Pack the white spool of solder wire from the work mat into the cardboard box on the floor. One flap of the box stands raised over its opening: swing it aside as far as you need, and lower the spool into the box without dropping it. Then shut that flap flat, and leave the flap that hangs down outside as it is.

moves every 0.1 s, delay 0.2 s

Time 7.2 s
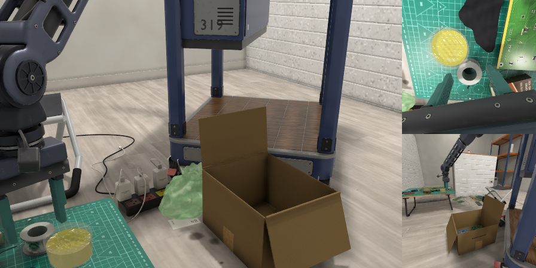C521 R439586373503600497430500429064e474454470

hold
hold
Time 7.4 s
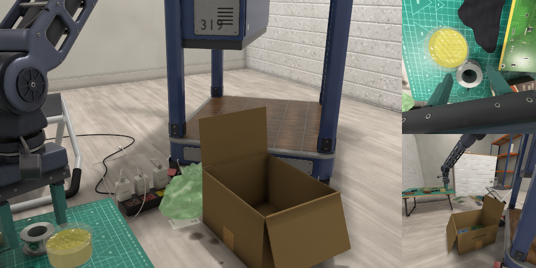C521 R439588373503600497430500429064e477459471

hold
R500500500500500500460
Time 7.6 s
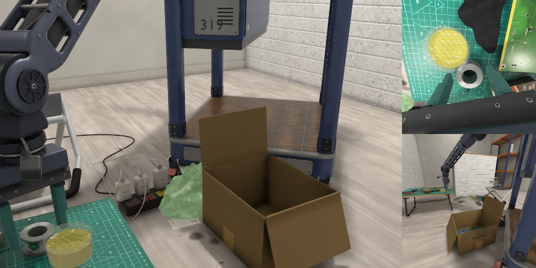C521 R439588373503600497430500429064e477460471

R500500500500500500460
R500500500500500500460
R500499500500500500460
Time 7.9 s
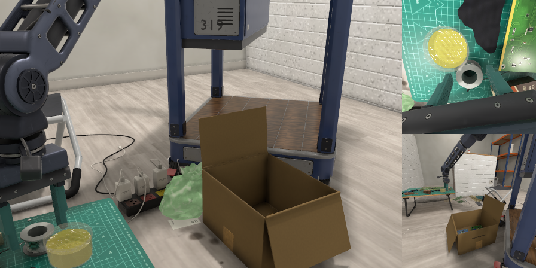C521 R439588373503600497430500429064e477460471

R500500500500500500490
R499500500500500500490
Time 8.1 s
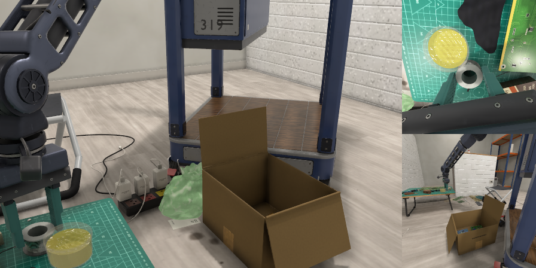C521 R439588373503600497430500429048e477460471

R499494500500500500490
R498484500
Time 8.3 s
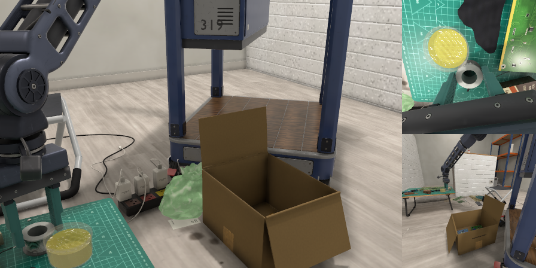C521 R439588373503600497430500429048e477460471

R497471502
R499457505e460417485
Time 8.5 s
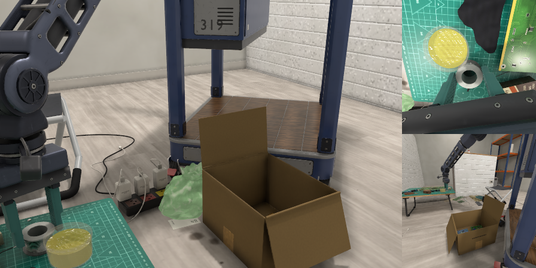C521 R439588373503600497430500429048e477460471

R505453511500499500500
R519462522500496500500
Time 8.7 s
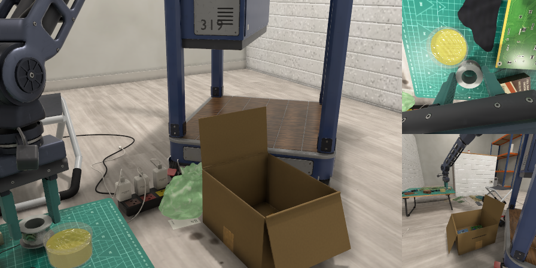C521 R438583373503600497430500429048e472450469

R533478534501492499500
R545494544501489499500
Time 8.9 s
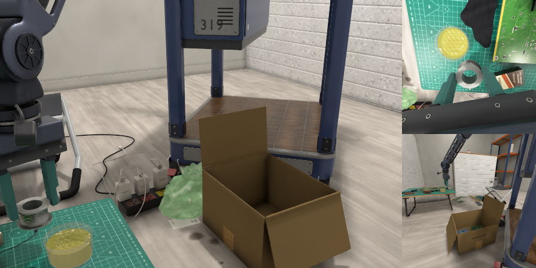C521 R439575375503600496430499428048e466436466

R551503549501488499500
R555509550501488500500
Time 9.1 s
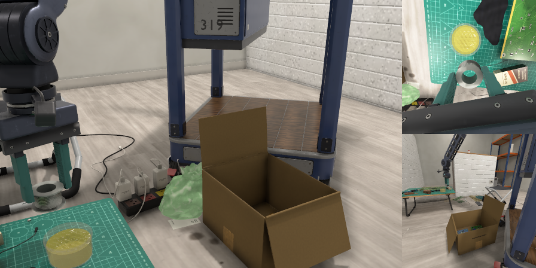C521 R444572380503600496433499425048e462423464

R556510551501488500500
R556511551501488500500
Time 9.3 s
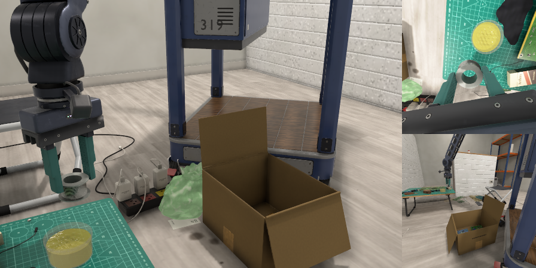C521 R452573388504600497439500421048e461414463

R555511551500488500500
R556511551500488500500
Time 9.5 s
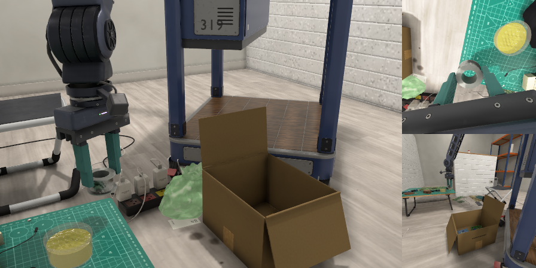C521 R461575397503600497444500417048e463409461

R555511551500488500500
R555511551501487499500
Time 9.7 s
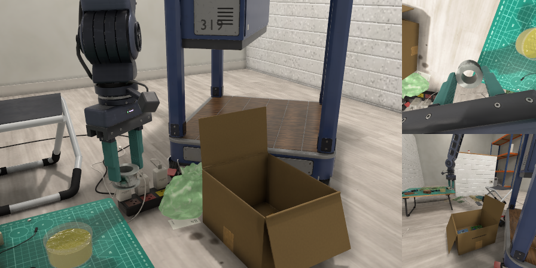C521 R470577405503600497450499413048e467405459

R555511550501487500500
R555511550501488500500
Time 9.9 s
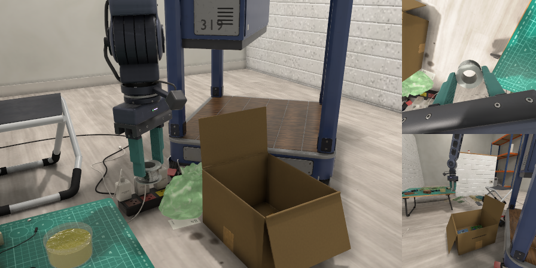C521 R479579413504600498456499410048e472402456

R556512550500488500500
R555512551500488500500
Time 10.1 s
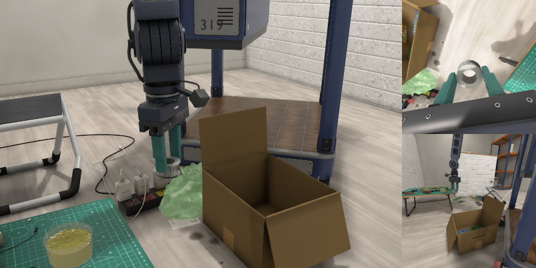C521 R487581421504600498462500407048e478401454

R555512551500488500500
R555511551501488500500
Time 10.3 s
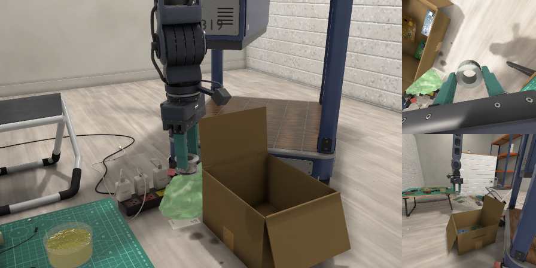C521 R496583429504600498469500405048e487400450

R555511551501488500500
R555511550500488500500
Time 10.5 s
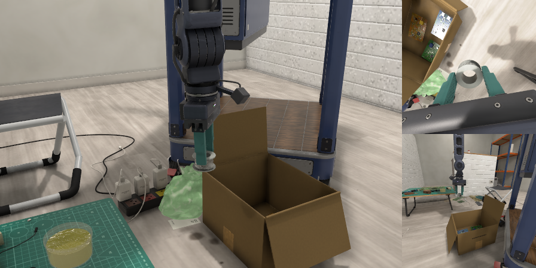C521 R505585438504600499475500403048e498401447

R555511550500488500500
R555511550500488500500
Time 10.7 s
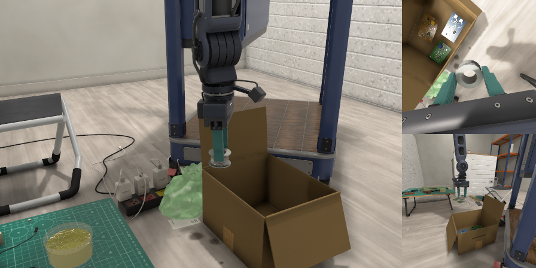C521 R514586446504600499482500402048e510402445

R554512550500487500500
R553514549500487500500
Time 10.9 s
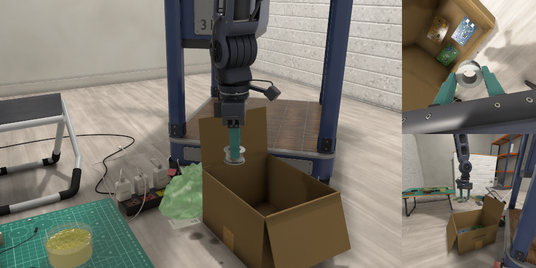C521 R523588454505600500488500401048e524404444

R551516547500488500500
R548520545
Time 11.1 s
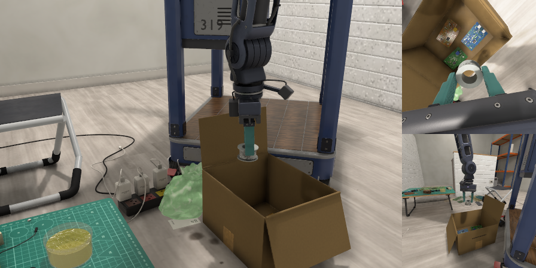C521 R531590462505600500495500400048e537407445

R543522541
R535522534
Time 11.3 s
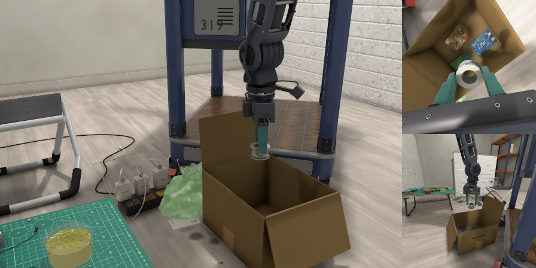C521 R539593470505600500502500400048e551411447

R526518525
R515512515
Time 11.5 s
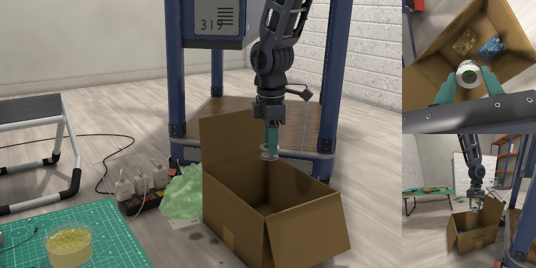C521 R546597477505600500504500400048e561416450

hold
hold
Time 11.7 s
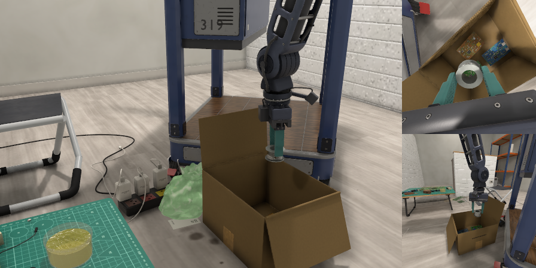C521 R550600481505600500504500400048e568420452

hold
hold
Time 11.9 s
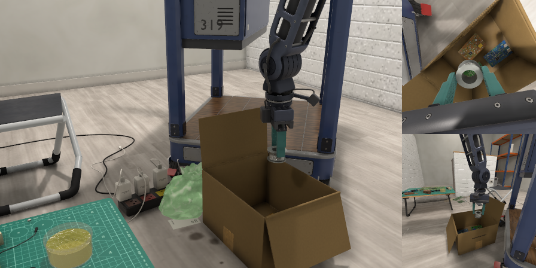C521 R551601482505600500504500400048e570422453

R501511500
R501524500500501500500
R502541501500502500500
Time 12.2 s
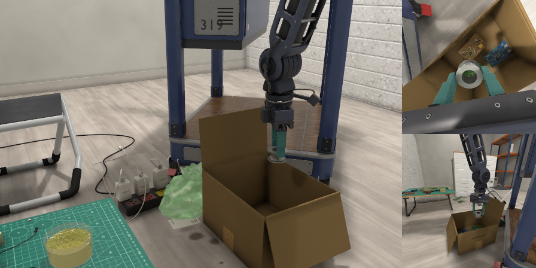C521 R551601482505600500504500400048e570422453

R502552500500503500500
R502561501
